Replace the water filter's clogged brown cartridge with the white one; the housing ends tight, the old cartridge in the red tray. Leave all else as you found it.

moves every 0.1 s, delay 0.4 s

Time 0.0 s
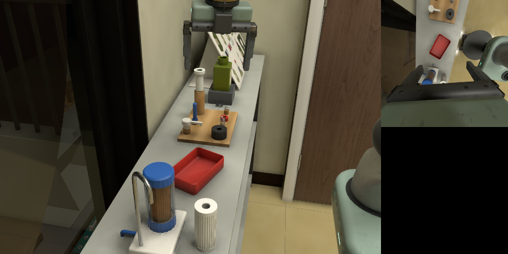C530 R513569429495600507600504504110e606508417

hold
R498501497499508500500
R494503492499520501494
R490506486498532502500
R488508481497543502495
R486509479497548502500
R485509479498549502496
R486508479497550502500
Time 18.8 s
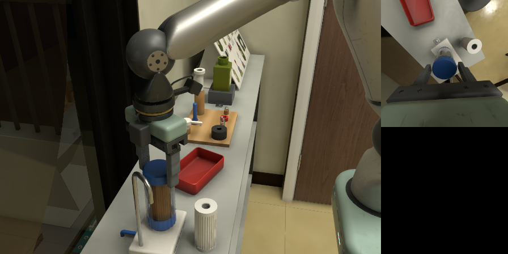C530 R484606387499600500564500423068e566519416

R500500500500554500500
R500501500499554500500
R500501500499554500500
R500500500500554500500e500500496
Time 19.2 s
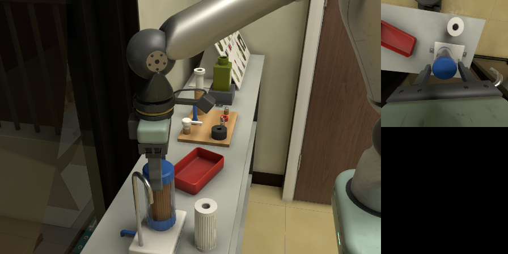C530 R484606387499600500489500401068e567519412

R500500500500553500500
R500500500500553500500
R500500499500554500500
R500500500500554500500
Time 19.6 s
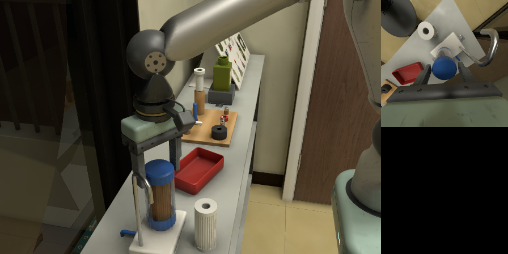C530 R484606387500600500419499441068e568519409

R500500500499554500500
R500500500500554500500
R500501500500553500500
R500501500500541500500
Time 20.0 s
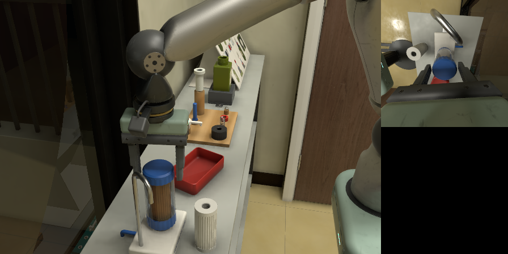C530 R484606387500600500402500519068e568519406

R500500500500520500500
hold
hold
R500500501500499500460
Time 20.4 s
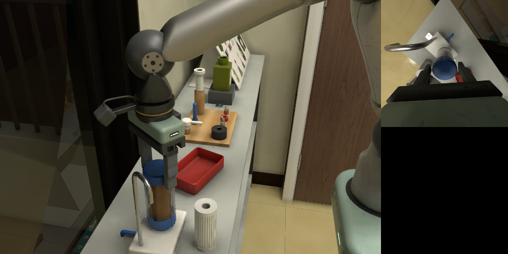C530 R484606387500600500446500584068e569519402

R500500500500500500460
R500500500500500500460
R500500500500500500490
R500500500500494500490
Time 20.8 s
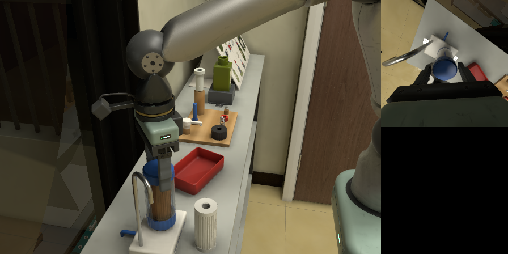C530 R484606387500600500462500593068e569519402

R500500500500483500490
R500500500500469500500
R500500500500456500500
R500500500500448500500
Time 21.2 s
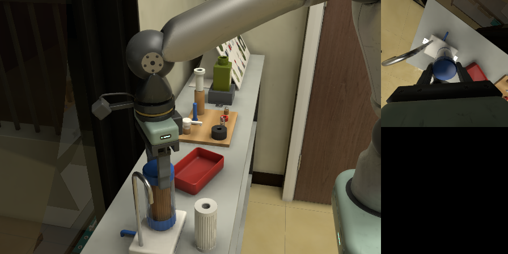C530 R484606387500600500462500593057e569519402

R500500500500446500500
R500500500500447500500
R500500500500446500500
R500500500500446500500
